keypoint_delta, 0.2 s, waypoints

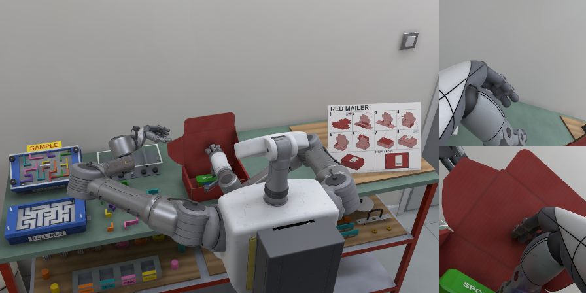R -21 1171 1557, -20 68 71, -19 -74 65, 88, tips 11 4 136, 25 108 136, 7 109 136, -11 109 131. L -205 1074 1620, 92 31 25, 27 -3 -96, 45, tips 14 -20 134, 25 -82 136, 6 -82 136, -11 -83 131. Base. Camera 1274, 1 57 82, 100 -1 0

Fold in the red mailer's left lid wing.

R501506502503511490498489510t497475493i500500500m500500500r500499500 L502500502498500505501500496t500500500i500500500m500500499r500500500 B500500500
